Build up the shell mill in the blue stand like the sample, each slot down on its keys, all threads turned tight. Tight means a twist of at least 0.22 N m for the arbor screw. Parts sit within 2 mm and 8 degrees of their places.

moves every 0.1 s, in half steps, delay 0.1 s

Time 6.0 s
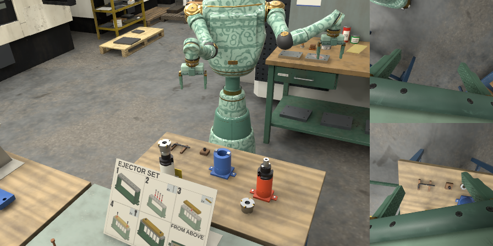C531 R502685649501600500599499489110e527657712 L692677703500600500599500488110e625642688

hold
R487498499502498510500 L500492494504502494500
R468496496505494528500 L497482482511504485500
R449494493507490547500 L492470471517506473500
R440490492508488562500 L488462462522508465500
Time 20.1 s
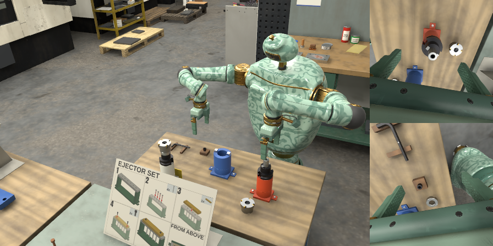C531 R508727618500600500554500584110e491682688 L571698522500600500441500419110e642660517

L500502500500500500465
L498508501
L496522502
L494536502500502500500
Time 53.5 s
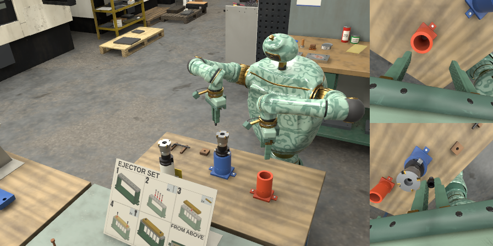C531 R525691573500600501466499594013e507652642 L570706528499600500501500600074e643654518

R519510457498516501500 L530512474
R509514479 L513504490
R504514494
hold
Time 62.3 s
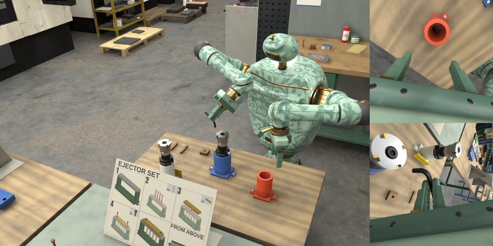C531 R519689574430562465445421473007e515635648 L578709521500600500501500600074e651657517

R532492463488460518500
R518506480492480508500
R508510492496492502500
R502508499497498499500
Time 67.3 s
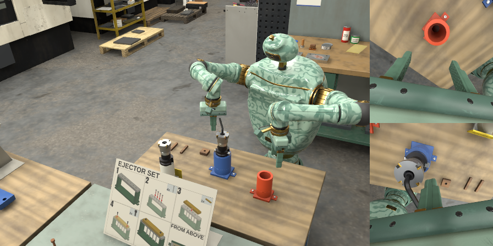C531 R522699569500600500400500504000e508654639 L578709521500600500501500600074e651657517

R584498515e507498491
R589498469e535496453
R570500428
R516500404
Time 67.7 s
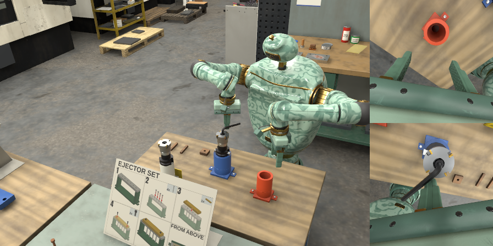C531 R538699568499600500400499504000e509654636 L578709521500600500501500600074e651657517

R460498408499500498500 L500498500
R415498453
R398500504
R418500558
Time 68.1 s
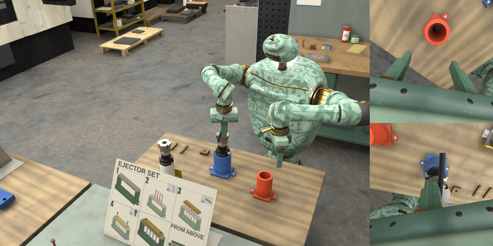C531 R528699553501600501400501504000e520654624 L578709521500600500501500600074e651657517

R461498594
R525496596
R575496571
R599498513
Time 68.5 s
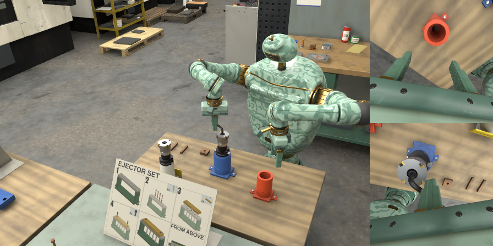C531 R525699570500600499400500504000e507654639 L578709521500600500501500600074e651657517

R593498457
R552500416
R498500401
R441500427
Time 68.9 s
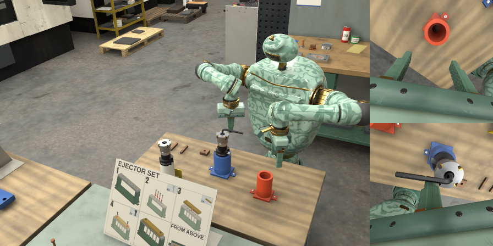C531 R539699560500600501400500504000e514653631 L578709521500600500501500600074e651657517

R405498470
R404498529
R429498575
R480498593e429502584
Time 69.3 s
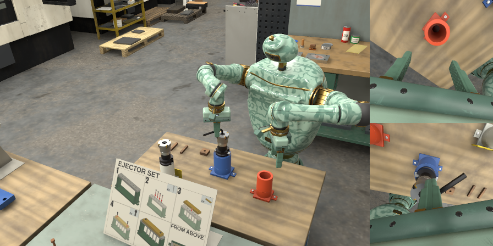C531 R522699558501600500400501504000e517654627 L578709521500600500501500600074e651657517

R525498585
R544498558
R542500532
R527498513
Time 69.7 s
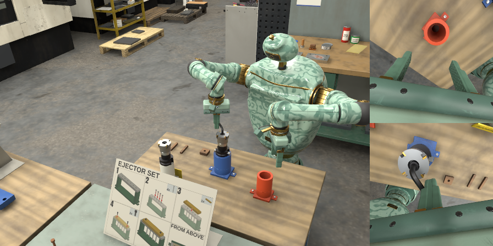C531 R526699573500600499400500504000e506654642 L578709521500600500501500600074e651657517

hold
hold
hold
R523500499
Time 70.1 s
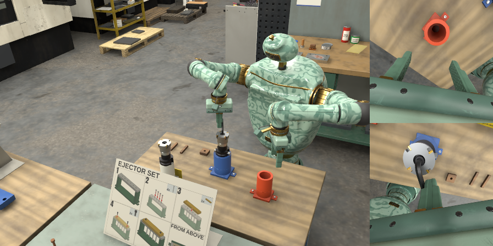C531 R528699573500600500400500504000e506654642 L578709521500600500501500600074e651657517

R546500492
R562498466
R558498437
R524500412
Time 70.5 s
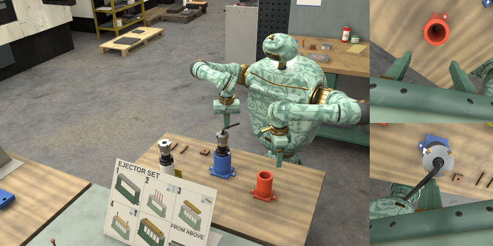C531 R537699569500600500400500504000e509653637 L578709521500600500501500600074e651657517

R478500405
R430500436
R402498482
R408498540
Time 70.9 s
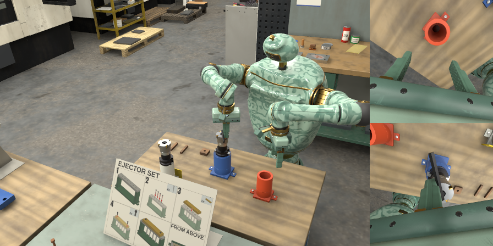C531 R531699553501600501400501504000e520654624 L578709521500600500501500600074e651657517

R439498582
R499498596
R553498586
R590498540
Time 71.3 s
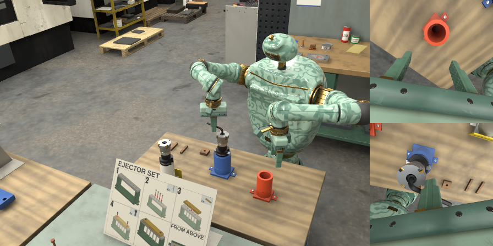C531 R523699568500600500400500504000e509653637 L578709521500600500501500600074e651657517

R600498486
R574498434
R528498406
R468500414
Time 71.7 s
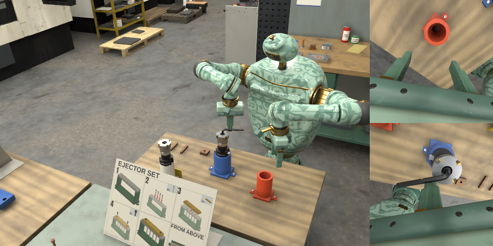C531 R539699563500600501400500504000e513652633 L578709521500600500501500600074e651657517

R422500442
R401500496
R410498548e444506552
R454498588
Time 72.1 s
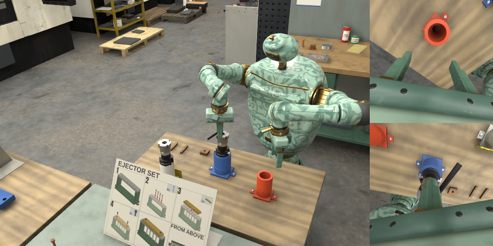C531 R524699555501600501400501504000e519653625 L578709521500600500501500600074e651657517

R507498601
R561498574
R596498532
R596498471
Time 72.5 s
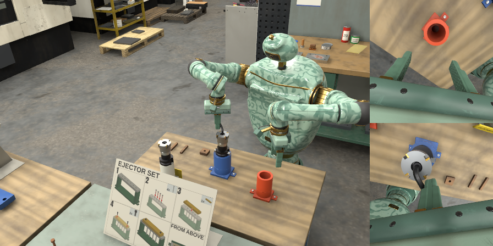C531 R528699572500600499400500504000e507654641 L578709521500600500501500600074e651657517

R569500426
R513500406
R459500411
R415500453
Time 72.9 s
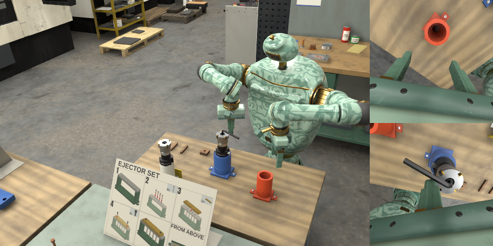C531 R538699557500600501400500504000e517653628 L578709521500600500501500600074e651657517

R398500505
R418498552
R454498576
R487498568
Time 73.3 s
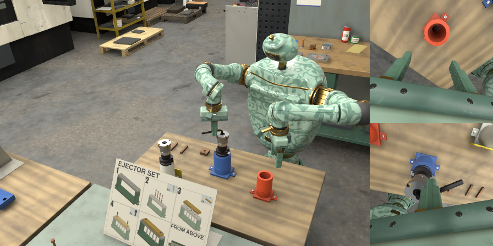C531 R520699560501600500400501504000e515654629 L578709521500600500501500600074e651657517

R506496550
R510484524
R504472509502500504500
R506462504501494513500
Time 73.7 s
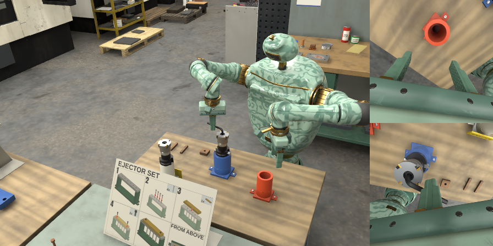C531 R520697568500600500400500504000e508652639 L578709521500600500501500600074e651657517

R511458506501484528520
R522468510498470548500
R528482516493460566500
R533492521486454575500e522456517
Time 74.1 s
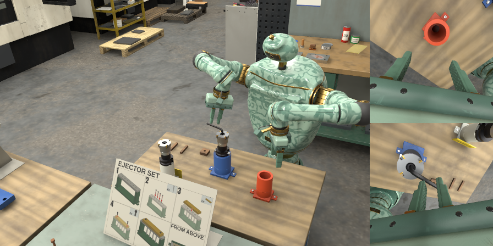C531 R523690569474596496404474489020e513644640 L578709521500600500501500600074e651657517

R530498520480452578500
R521508515475454571500
R515514509472458564500
R510516504475468545500
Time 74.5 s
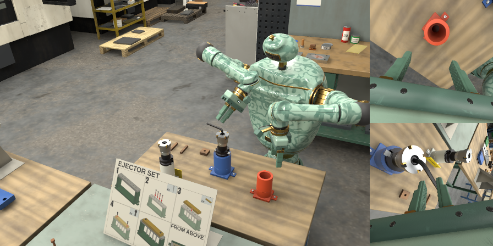C531 R528691573434567466440426470020e517635643 L578709521500600500501500600074e651657517

R505512502485478526500
R503506501492490512500
hold
R501500502500500500500
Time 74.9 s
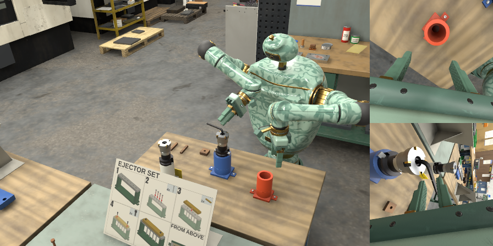C531 R529693573429550451459413472020e519633643 L578709521500600500501500600074e651657517

hold
hold
R495502498501494502500
R489504494501488502500e487502516
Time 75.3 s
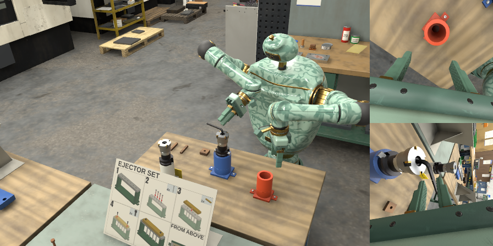C531 R529693573429550450459413472020e519633643 L578709521500600500501500600074e651657517

R481508491500482500500e481502527
R478510488500478500500
R478512488500484500500
R481512486500492500500
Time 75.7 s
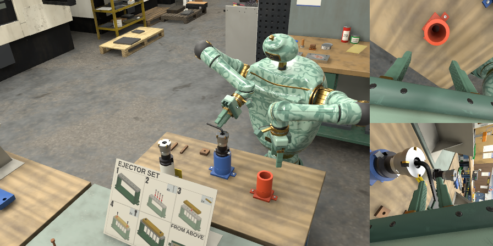C531 R525695571436550442464413466020e515634648 L578709521500600500501500600074e651657517

R486508488500496500500
R493504494
hold
hold
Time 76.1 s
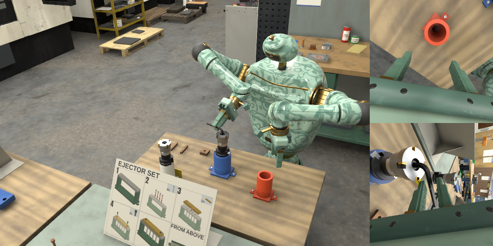C531 R522697569437550440464413465020e512637649 L578709521500600500501500600074e651657517

R502498499500500500480
hold
hold
hold
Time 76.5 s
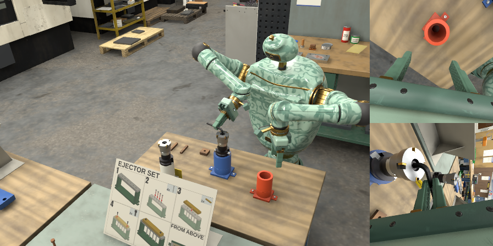C531 R522697569437550440464413465007e512637649 L578709521500600500501500600074e651657517

R501500502500502500500
R502500504500510500500
R505500507500520500500
R508500508500528500500
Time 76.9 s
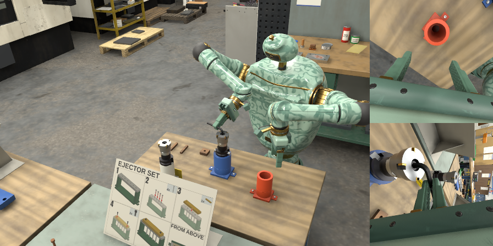C531 R522697569435550443462413467007e513636648 L578709521500600500501500600074e651657517

R508500508502530499500
R509500507502532499500
R510500509500534500500
R512500508500534500500
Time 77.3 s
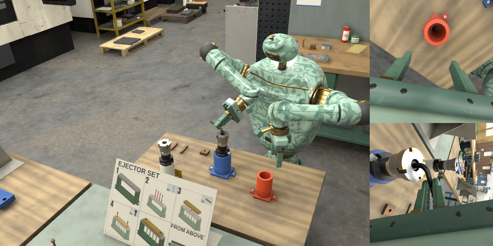C531 R524697570423550460456413476007e521634640 L578709521500600500501500600074e651657517

R512500508500534500500
R513500505499534498500
R513500505499534498500
R513500505499534498500
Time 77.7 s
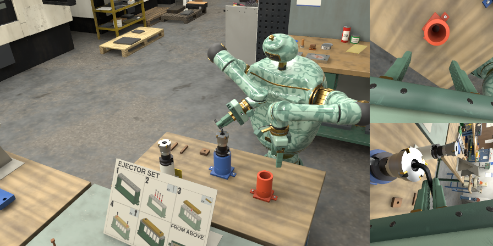C531 R526697572416550480452413487007e530633632 L578709521500600500501500600074e651657517

R515500505498534501500
R512500504498528501500
R512500502499520498500
R507500501499512498500
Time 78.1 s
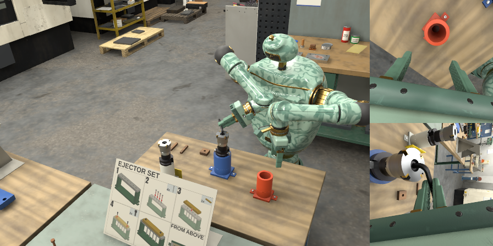C531 R528697572413549498451413497007e538634625 L578709521500600500501500600074e651657517

hold
R504500500
hold
R504500500497500499500
R502500499497490499500
R497498499499480498500
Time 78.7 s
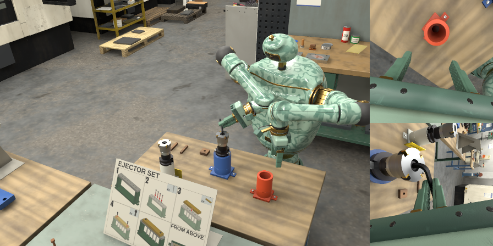C531 R528697572413550501450413499007e539634624 L578709521500600500501500600074e651657517

R497494499
R500484500500496496500
R503470503500506494500
R502462506500514489500
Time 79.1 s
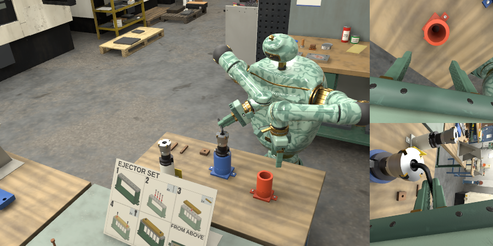C531 R527696572414551494449414495007e536633627 L578709521500600500501500600074e651657517

R496464512499524483500
R487476521499534477500
R474504537495546467500
R462536550489558459500
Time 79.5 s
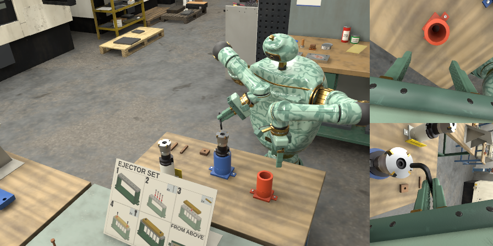C531 R527689575421561507439421505007e536631630 L578709521500600500501500600074e651657517

R453566563482570451500e393562534
R448582567475578450500e372586556
R443590567467580453500
R444590564461580458500
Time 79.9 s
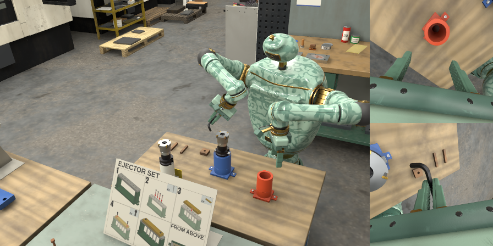C531 R517701586456585528429448547007e515643638 L578709521500600500501500600074e651657517

R443586561455580465500
R439584556449580471500
R434582554444580480500
R431580553443580489500
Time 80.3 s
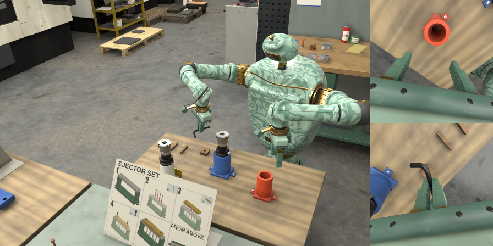C531 R505720599495599511462488592007e493668664 L578709521500600500501500600074e651657517

R428578552443578498500
R426576550444576506500
R432566546451568512500
R446558536462554512500
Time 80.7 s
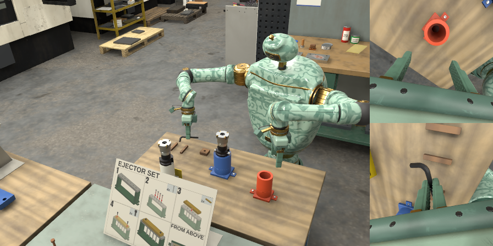C531 R489737609494595471518530594007e493688698 L578709521500600500501500600074e651657517

R466548523476534510500
R481538512486518508500
R493530505
R498524501
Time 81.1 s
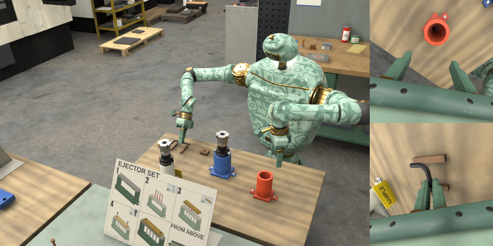C531 R481748615477587456541549577007e498693711 L578709521500600500501500600074e651657517

R500516500500500500500
R502510499
hold
hold
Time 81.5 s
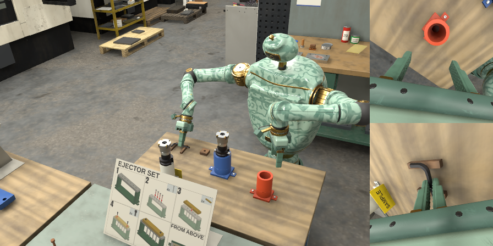C531 R480752615476587456541550576007e499695712 L578709521500600500501500600074e651657517

hold
R500502500500500500513
hold
hold
hold
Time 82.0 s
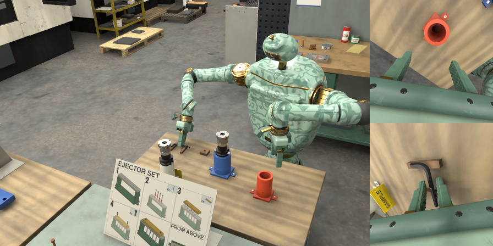C531 R481752615477586455541550576020e499695712 L578709521500600500501500600074e651657517

R501498502
R502492504
R502480506504500498500
R502462506511500495500
R496446500521500489540
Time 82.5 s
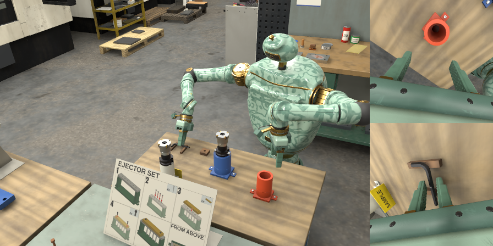C531 R481750616477587456541549577020e499694712 L578709521500600500501500600074e651657517

R485430491535502481500
R480420484544502475500e463454401
R481420480548500474500
R482430482543500478500
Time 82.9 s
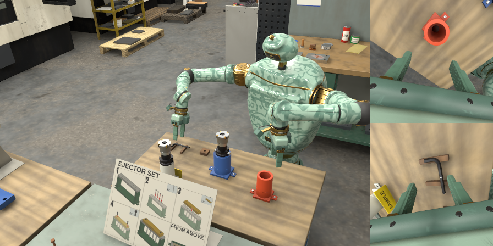C531 R478737614488597477546526585060e493688699 L578709521500600500501500600074e651657517

R488448486530500483500
R495470493516500491500
R499488498
hold
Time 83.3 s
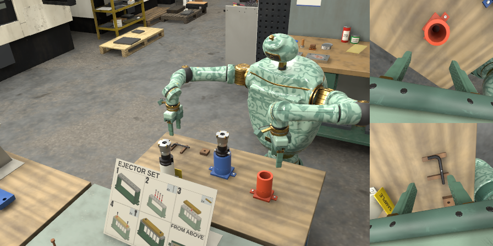C531 R475726611500600500547500588060e490679683 L578709521500600500501500600074e651657517

hold
hold
hold
hold
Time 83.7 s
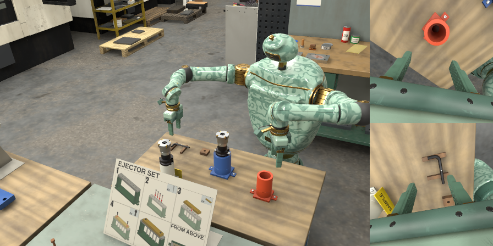C531 R475726611500600500547500588060e490678682 L578709521500600500501500600074e651657517

hold
hold
hold
hold
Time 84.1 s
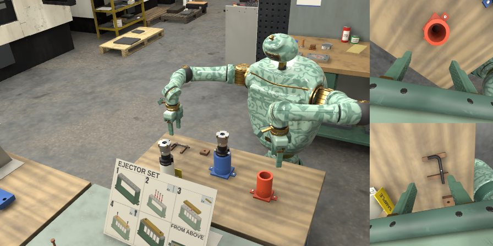C531 R475726611500600500548500588060e490678682 L578709521500600500501500600074e651657517

done
